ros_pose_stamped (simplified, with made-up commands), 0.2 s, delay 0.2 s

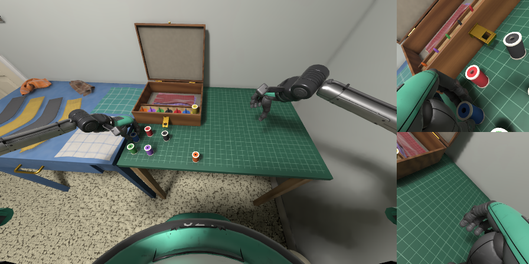R 504 -239 174, 1 0 -100, 99 14 1, 60, tips 15 9 124, 21 84 125, 4 85 126, -13 85 122, -28 87 110. L 483 307 45, 0 0 -100, -92 38 0, 22, tips 14 -26 124, 24 -63 126, 6 -64 125, -10 -40 61, -21 -40 55. Base. Head 0 48. Camera 109 0 547, 61 0 -79, 0 -100 0
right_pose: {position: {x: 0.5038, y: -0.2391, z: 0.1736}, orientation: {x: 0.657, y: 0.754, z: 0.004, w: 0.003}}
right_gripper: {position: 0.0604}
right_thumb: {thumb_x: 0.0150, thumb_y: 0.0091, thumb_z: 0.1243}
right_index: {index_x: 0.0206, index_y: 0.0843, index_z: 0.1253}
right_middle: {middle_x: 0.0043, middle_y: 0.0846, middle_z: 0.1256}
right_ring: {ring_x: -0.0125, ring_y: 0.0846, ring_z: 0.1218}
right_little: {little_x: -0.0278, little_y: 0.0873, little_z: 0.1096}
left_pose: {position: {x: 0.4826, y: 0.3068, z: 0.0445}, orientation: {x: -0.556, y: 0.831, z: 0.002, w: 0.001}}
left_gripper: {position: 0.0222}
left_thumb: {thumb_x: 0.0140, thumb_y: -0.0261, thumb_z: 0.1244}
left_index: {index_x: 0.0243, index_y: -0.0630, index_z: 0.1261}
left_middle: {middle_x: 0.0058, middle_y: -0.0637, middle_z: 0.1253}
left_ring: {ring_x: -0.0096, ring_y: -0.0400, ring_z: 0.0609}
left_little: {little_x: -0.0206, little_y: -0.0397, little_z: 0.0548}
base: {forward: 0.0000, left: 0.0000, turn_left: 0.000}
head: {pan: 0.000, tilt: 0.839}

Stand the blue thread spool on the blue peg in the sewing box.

right_pose: {position: {x: 0.5039, y: -0.2391, z: 0.1735}, orientation: {x: 0.657, y: 0.754, z: 0.004, w: 0.003}}
right_gripper: {position: 0.0601}
right_index: {index_x: 0.0206, index_y: 0.0845, index_z: 0.1253}
right_middle: {middle_x: 0.0043, middle_y: 0.0848, middle_z: 0.1257}
right_ring: {ring_x: -0.0125, ring_y: 0.0848, ring_z: 0.1218}
left_pose: {position: {x: 0.4827, y: 0.3068, z: 0.0487}, orientation: {x: -0.556, y: 0.831, z: 0.002, w: 0.001}}
left_gripper: {position: 0.0075}
left_thumb: {thumb_x: 0.0163, thumb_y: -0.0425, thumb_z: 0.1199}
left_index: {index_x: 0.0231, index_y: -0.0530, index_z: 0.1235}
left_middle: {middle_x: 0.0059, middle_y: -0.0568, middle_z: 0.1223}
left_ring: {ring_x: -0.0100, ring_y: -0.0404, ring_z: 0.0572}
left_little: {little_x: -0.0206, little_y: -0.0397, little_z: 0.0529}
